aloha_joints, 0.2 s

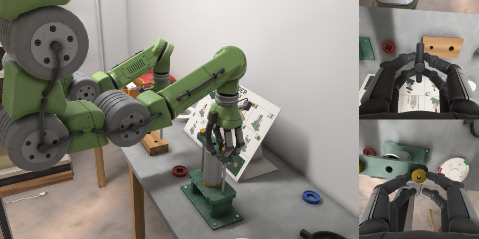R joints -9 -15 87 36 128 138 -142, 505 -127 244, 0 0 -100, 15 -99 0, 26, tips 18 -21 147, 18 21 147, -18 13 145, -18 -13 145. L joints 9 -5 48 68 124 144 25, 500 263 171, -1 -1 -100, -1 100 -1, 8, tips 19 13 146, 18 -11 146, -18 -11 146, -18 12 146. Torso joints 811. Base. Camera 23 -776 756, 42 78 -46, 89 -46 2
[0.160, -0.087, 0.833, 1.182, 2.160, 2.510, 0.435, 0.06, 0.019, 0.013, 0.146, 0.018, -0.011, 0.146, -0.018, -0.011, 0.146, -0.018, 0.012, 0.146, -0.164, -0.266, 1.523, 0.625, 2.232, 2.400, -2.471, 0.20, 0.018, -0.021, 0.147, 0.018, 0.021, 0.147, -0.018, 0.013, 0.145, -0.018, -0.013, 0.145, 0.811, 0.000, 0.000, 0.000]

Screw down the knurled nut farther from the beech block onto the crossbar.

[0.161, -0.088, 0.834, 1.183, 2.159, 2.511, 0.434, 0.00, 0.019, -0.003, 0.138, 0.018, 0.011, 0.135, -0.018, 0.012, 0.134, -0.018, -0.011, 0.135, -0.169, -0.254, 1.503, 0.640, 2.219, 2.416, -2.373, 0.07, 0.018, -0.004, 0.140, 0.018, -0.004, 0.135, -0.018, -0.002, 0.136, -0.018, 0.002, 0.137, 0.812, 0.000, 0.000, 0.000]
